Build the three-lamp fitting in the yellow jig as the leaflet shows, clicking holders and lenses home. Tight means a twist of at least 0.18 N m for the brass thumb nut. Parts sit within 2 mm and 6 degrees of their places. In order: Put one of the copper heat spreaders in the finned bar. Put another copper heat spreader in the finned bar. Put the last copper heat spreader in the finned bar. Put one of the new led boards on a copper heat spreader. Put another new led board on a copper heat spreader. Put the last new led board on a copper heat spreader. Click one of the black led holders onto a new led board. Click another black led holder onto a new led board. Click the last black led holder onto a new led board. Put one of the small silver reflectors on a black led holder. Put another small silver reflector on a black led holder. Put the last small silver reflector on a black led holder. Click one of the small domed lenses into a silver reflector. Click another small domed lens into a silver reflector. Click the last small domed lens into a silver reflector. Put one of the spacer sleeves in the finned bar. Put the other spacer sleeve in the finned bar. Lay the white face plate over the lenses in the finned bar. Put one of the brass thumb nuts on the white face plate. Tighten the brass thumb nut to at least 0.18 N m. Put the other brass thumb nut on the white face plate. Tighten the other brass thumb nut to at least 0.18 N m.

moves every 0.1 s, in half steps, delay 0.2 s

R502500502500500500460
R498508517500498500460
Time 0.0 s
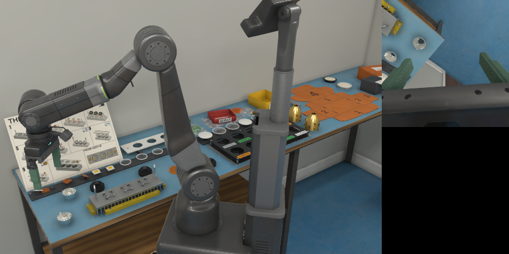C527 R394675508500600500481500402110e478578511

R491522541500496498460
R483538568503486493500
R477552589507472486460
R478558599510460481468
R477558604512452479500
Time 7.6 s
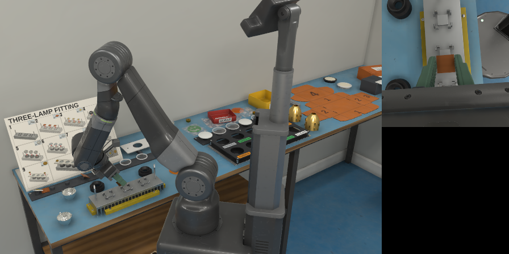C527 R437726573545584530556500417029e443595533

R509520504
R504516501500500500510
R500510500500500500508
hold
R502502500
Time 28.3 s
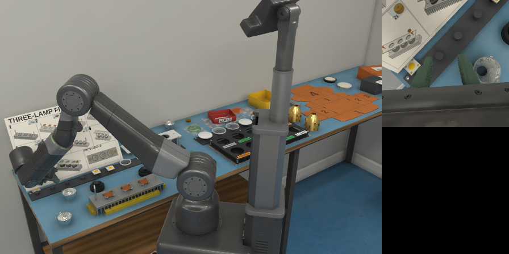C527 R362730581501579561600500498041e420616529

R449522503500430502500
R459524501500440502500
R478514501498464502500
R494504501498488502500
hold
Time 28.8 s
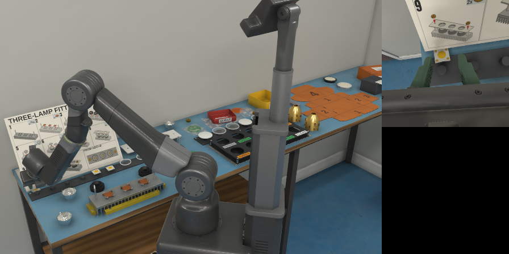C527 R349736582465578551582500557041e421617538

hold
hold
hold
R502496502
R503496503
hold
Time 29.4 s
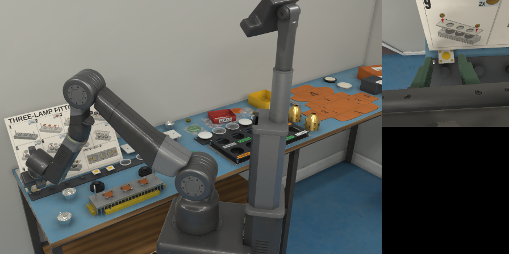C527 R348736582463578550581501559041e422617539

hold
hold
R492514512
R485530522
R486530520
R494518508
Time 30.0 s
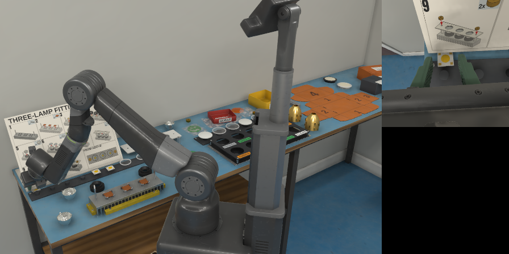C527 R346740586463579550581501559041e420620541

R500508502
hold
hold
R502500500500500500484
hold
hold
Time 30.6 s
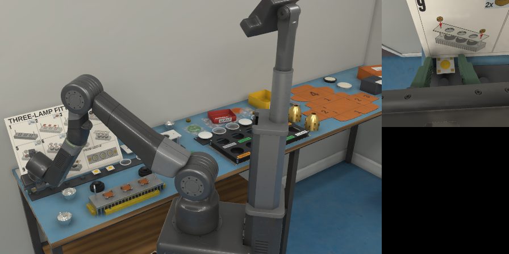C527 R346742586463578550581501559041e418622542

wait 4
R502500498500500500494
hold
hold
R505496495
R506492492
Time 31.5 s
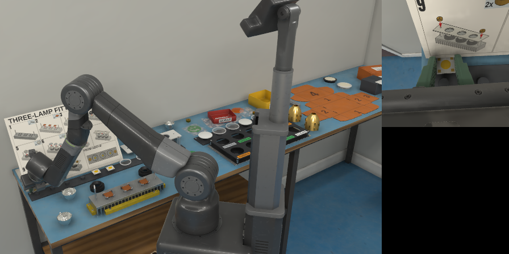C527 R346742586463578550581501559029e418622542

R506486492
R505480495
R506472492
R508468490
R506478492
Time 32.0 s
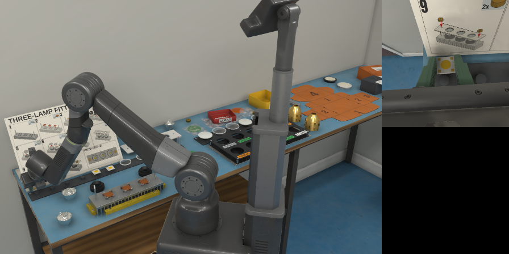C527 R347738585463578550581501559029e420619541

hold
R502498500
hold
hold
hold
hold
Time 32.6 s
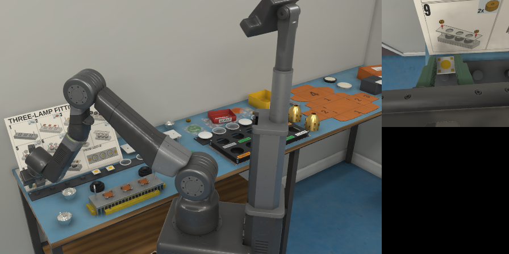C527 R347735584463578550581501559029e422617539

R500498498
hold
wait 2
R528484489504512499500
R557468479506526499500
R581452469508542500500
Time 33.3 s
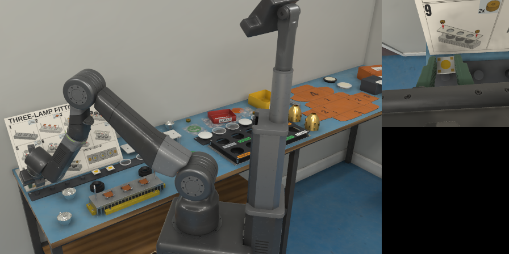C527 R348735584464578550582501558029e422616538

R597444466510554498500
R607440463511564495500
R612442462513568495500
R615446464513570495500
R616448467513572495500
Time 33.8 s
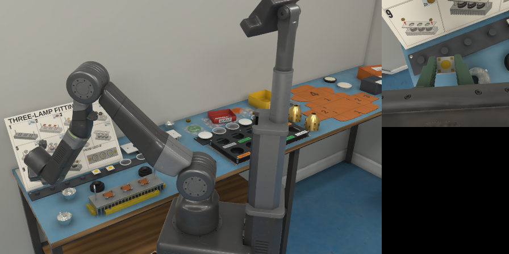C527 R375720574497573569600496509029e430604523

R617450471513572495500
R619456473513570495500
R614474470512566497500
R603498466510560498500
R575540469509556496500
